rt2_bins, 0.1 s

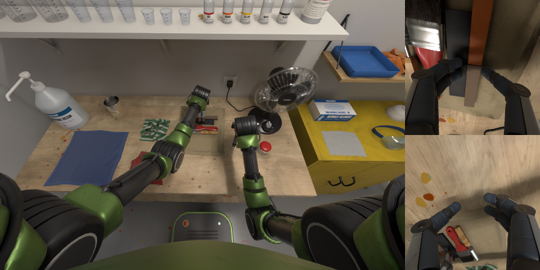R 505 -179 981, 1 0 -100, -96 27 0, 38, tips 0 -28 145, 12 27 147, -12 27 147. L 707 5 925, -8 0 -100, 100 -1 -8, 31, tips 0 23 145, 12 -25 147, -12 -25 147. Base. Head 0 58. Camera 102 -1 1677, 53 0 -85, 0 -100 0

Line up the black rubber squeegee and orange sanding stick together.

0 128 128 128 128 128 128 178 128 128 128 128 128 128 128 128 128 128 128 128 128 128 128 228 128 128 128 128 128 128 128 128 128 128 128 128 128 128
